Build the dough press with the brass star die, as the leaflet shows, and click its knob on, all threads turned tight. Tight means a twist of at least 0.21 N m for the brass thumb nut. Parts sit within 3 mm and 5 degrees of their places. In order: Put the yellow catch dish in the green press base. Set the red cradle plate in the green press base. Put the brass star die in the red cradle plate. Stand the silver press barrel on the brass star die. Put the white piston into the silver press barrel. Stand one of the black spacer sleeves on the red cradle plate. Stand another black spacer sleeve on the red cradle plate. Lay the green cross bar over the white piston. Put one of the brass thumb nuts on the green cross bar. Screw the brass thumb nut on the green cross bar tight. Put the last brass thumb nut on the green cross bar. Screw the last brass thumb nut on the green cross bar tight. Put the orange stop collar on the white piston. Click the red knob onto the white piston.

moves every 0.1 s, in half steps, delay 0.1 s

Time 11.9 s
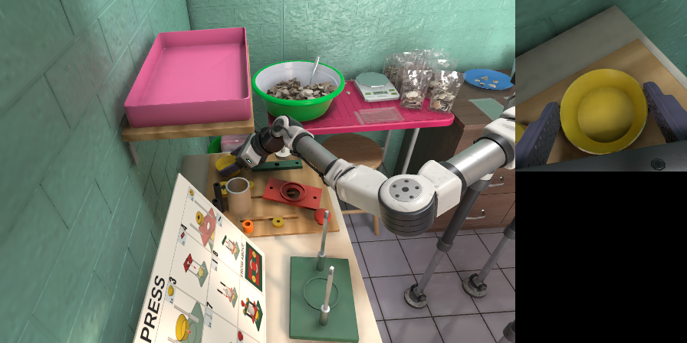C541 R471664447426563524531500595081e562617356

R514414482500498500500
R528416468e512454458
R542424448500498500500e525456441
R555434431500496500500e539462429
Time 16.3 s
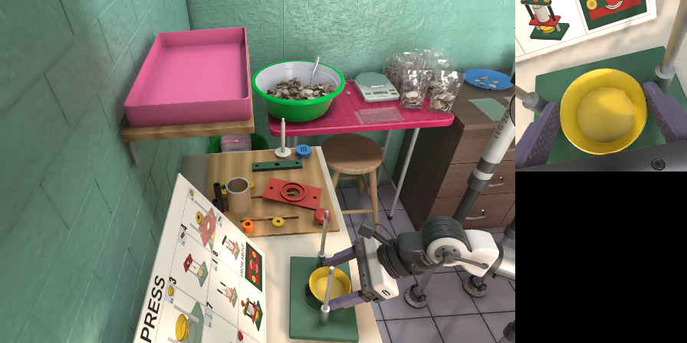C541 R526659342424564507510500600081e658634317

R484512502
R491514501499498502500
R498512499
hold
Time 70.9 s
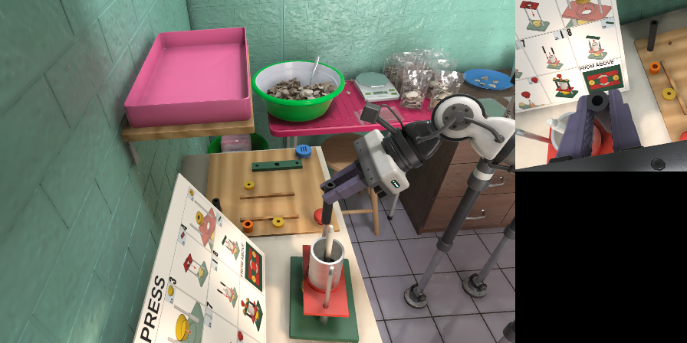C541 R524614358422563501501499600017e643596306

R500578500e513544501
R500576500
R500570500
R500552500
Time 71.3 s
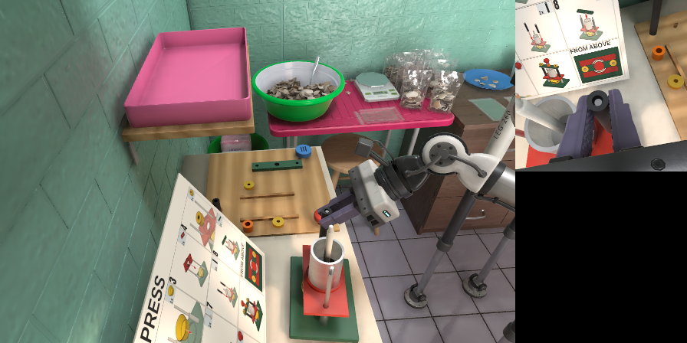C541 R524630357422563501501499600017e645605306

R500532500
R500514500
hold
R500502500
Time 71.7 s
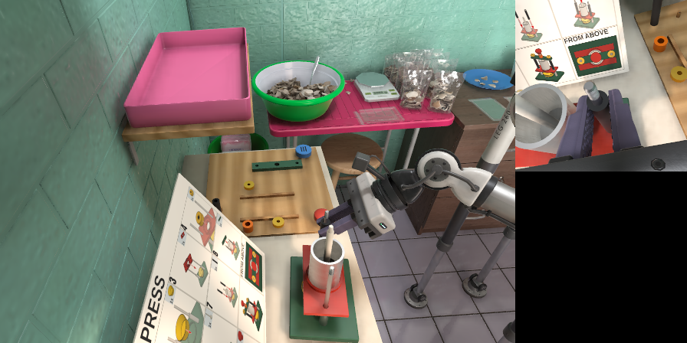C541 R524634358422562501501499600017e645608307

hold
R500502500500500500512
hold
hold
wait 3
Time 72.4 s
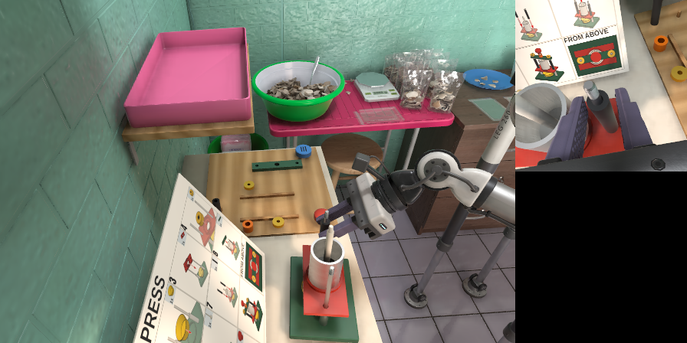C541 R524634358422563501501499600029e645609307

R496496499500498500500
R477478499500492500500
R452458501498488499506
R434452508498484499500
R426460518500480500500
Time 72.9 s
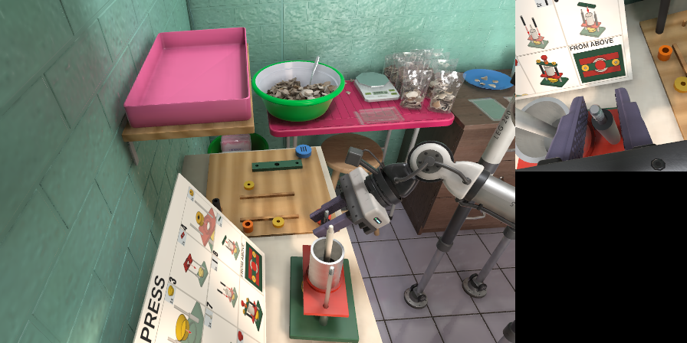C541 R518629358422563496495500600029e633604306

R421482537500480500500
R419502554500480500500e372488531
R420522565499482502500e374496543
R427534570499484502500
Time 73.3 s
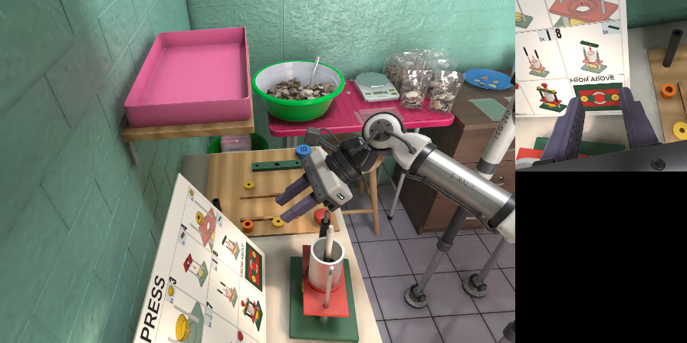C541 R501626366424563486481499598035e607602312

R431540572500486500500
R431540572500486500500
R430540573500486500500
R431538572497486501500
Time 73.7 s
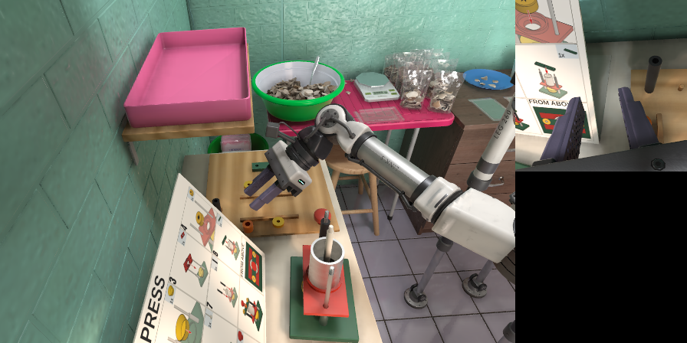C541 R486634381426563477470499596035e584605326

R438536564497486501500
R450528551500490500500
R471516529500494500500
hold
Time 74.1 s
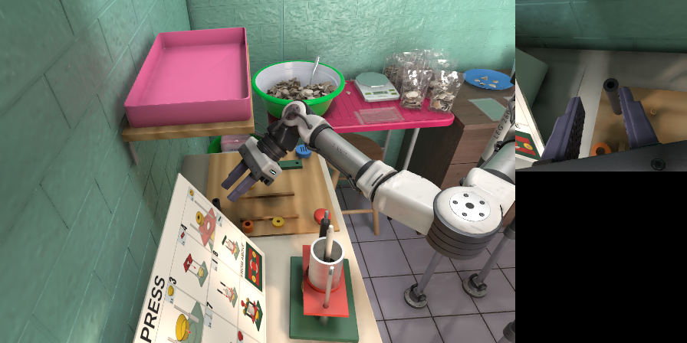C541 R474641393428563471462500593035e571607339

hold
hold
R500502500
hold
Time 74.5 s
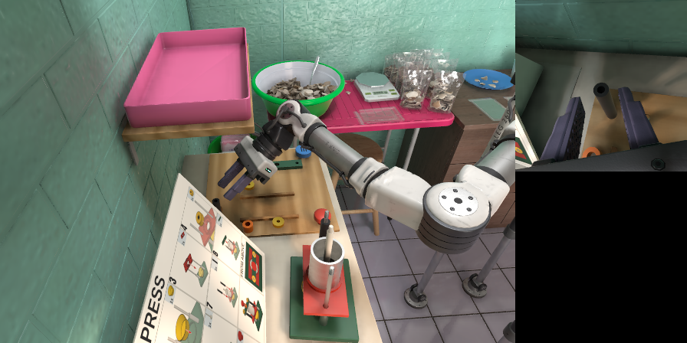C541 R474641394428563470462500592035e571607339

hold
R501502498
hold
hold
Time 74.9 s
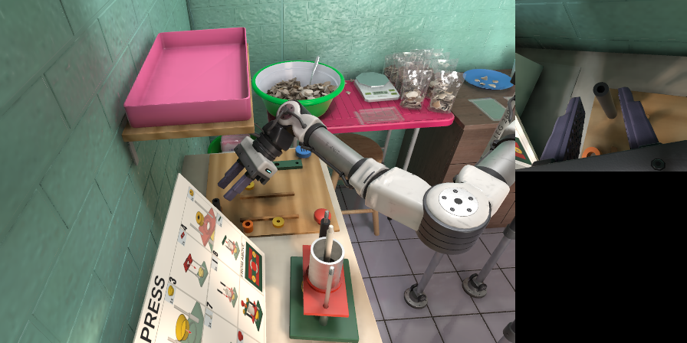C541 R474641394428563470462500592035e572608339

hold
R485520494
R472540489
R468548488
R472542489
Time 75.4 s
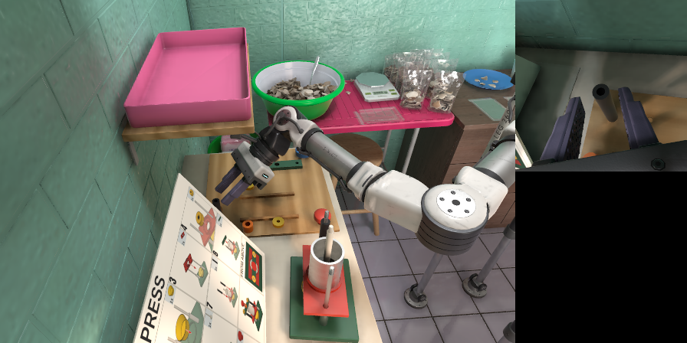C541 R471647392428563470462500592035e571611340

R481528493
R491516496
R496504500
R498500499502500501500
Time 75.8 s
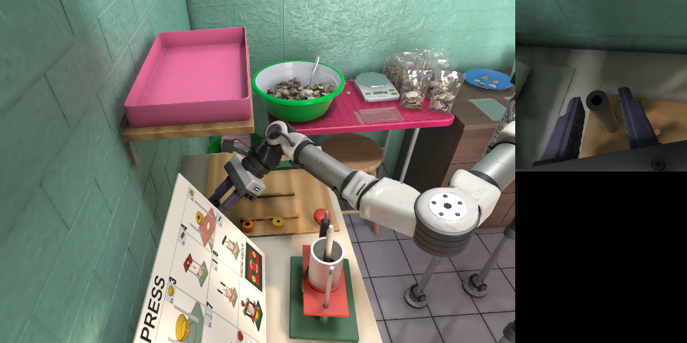C541 R467652391428563470462501592035e571612341

hold
R501500498500500500474
hold
hold
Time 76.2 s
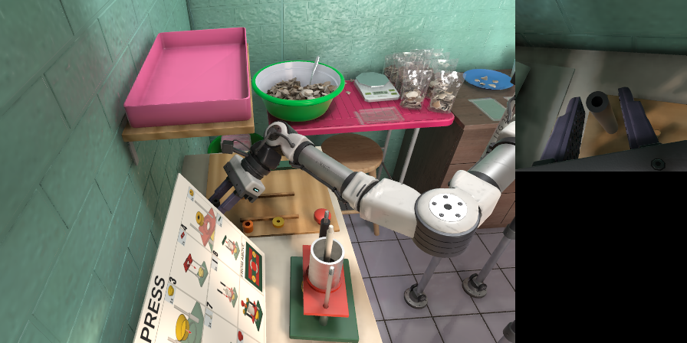C541 R467652391428563470462500592035e571613341

hold
hold
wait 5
R502498501
hold
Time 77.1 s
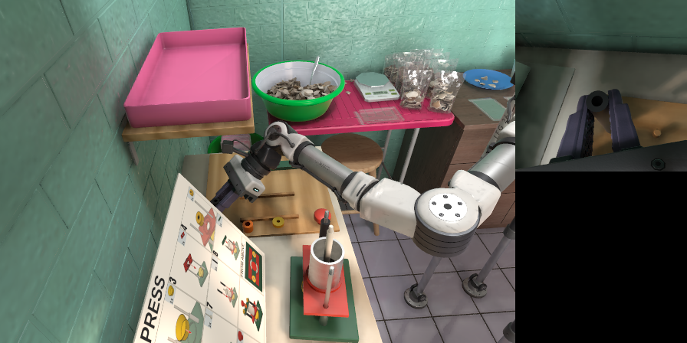C541 R467652391428563470462500592016e571613341

R500498500
hold
hold
R499466502500502500500
R503434503500504500500e496462494
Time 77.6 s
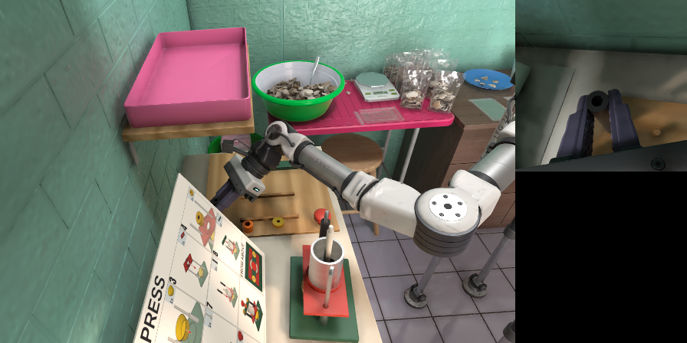C541 R467650391428563471462500593016e571611341

R517422517500506500500e500458489
R534432535500508500500e502464490
R552458553500510500500
R566482562500512500500
